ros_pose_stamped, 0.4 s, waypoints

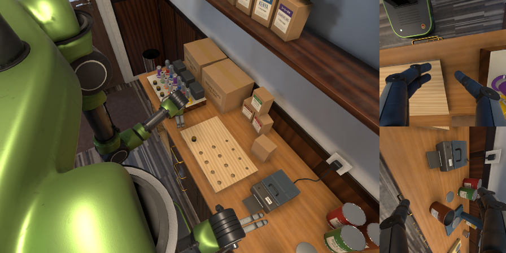R 361 -248 207, 68 -7 -73, 73 -8 68, 126, tips 0 -75 146, 12 74 147, -12 74 147. L 381 361 99, -1 -6 -100, 23 97 -6, 44, tips 0 31 146, 12 -30 146, -12 -30 147. Base. Camera 143 -291 996, 25 53 -81, 90 -44 -2
right_pose: {position: {x: 0.3613, y: -0.2483, z: 0.2067}, orientation: {x: 0.691, y: 0.624, z: 0.244, w: 0.271}}
right_gripper: {position: 0.1261}
right_thumb: {thumb_x: 0.0000, thumb_y: -0.0749, thumb_z: 0.1456}
right_index: {index_x: 0.0115, index_y: 0.0737, index_z: 0.1467}
right_middle: {middle_x: -0.0115, middle_y: 0.0737, middle_z: 0.1467}
left_pose: {position: {x: 0.3815, y: 0.3614, z: 0.0990}, orientation: {x: -0.117, y: -0.993, z: 0.029, w: 0.002}}
left_gripper: {position: 0.0441}
left_thumb: {thumb_x: 0.0000, thumb_y: 0.0311, thumb_z: 0.1456}
left_index: {index_x: 0.0115, index_y: -0.0300, index_z: 0.1465}
left_middle: {middle_x: -0.0115, middle_y: -0.0300, middle_z: 0.1466}
base: {forward: 0.0000, left: 0.0000, turn_left: 0.000}

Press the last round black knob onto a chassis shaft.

right_pose: {position: {x: 0.3615, y: -0.2480, z: 0.2066}, orientation: {x: 0.691, y: 0.624, z: 0.245, w: 0.270}}
right_index: {index_x: 0.0115, index_y: 0.0736, index_z: 0.1468}
right_middle: {middle_x: -0.0115, middle_y: 0.0736, middle_z: 0.1468}
left_pose: {position: {x: 0.4197, y: 0.2666, z: 0.0800}, orientation: {x: -0.117, y: -0.993, z: 0.034, w: 0.002}}
left_gripper: {position: 0.0447}
left_thumb: {thumb_x: 0.0000, thumb_y: 0.0303, thumb_z: 0.1456}
left_index: {index_x: 0.0115, index_y: -0.0299, index_z: 0.1465}
left_middle: {middle_x: -0.0115, middle_y: -0.0299, middle_z: 0.1466}
